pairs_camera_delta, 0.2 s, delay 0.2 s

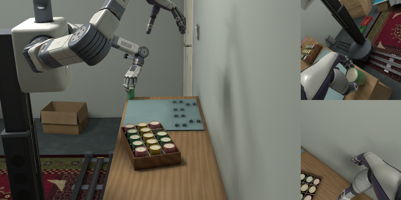R 52 -246 1355, 2 94 34, 100 -4 5, 96, tips 15 -12 123, 21 106 124, 4 106 125, -13 107 122, -28 104 102. L -116 -68 2269, 2 94 35, 52 -30 80, 40, tips 15 -18 124, 24 -73 125, 6 -73 125, -10 -40 64, -21 -39 57. Base. Camera 786, -2 -94 -34

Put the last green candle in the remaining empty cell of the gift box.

R: position x=-1 y=+0 z=-1 | L: position x=+3 y=-67 z=-47 rotation rx=+0.0 ry=+0.1 rz=+0.0 grip=-15 thumb thumb_x=+1 thumb_y=-14 thumb_z=-2 index index_x=-1 index_y=+8 index_z=-1 middle middle_x=+0 middle_y=+7 middle_z=-1 ring ring_x=+0 ring_y=+0 ring_z=-4 little little_x=+1 little_y=-1 little_z=-3 | base forward=+0 left=+0 turn_left=+0.0
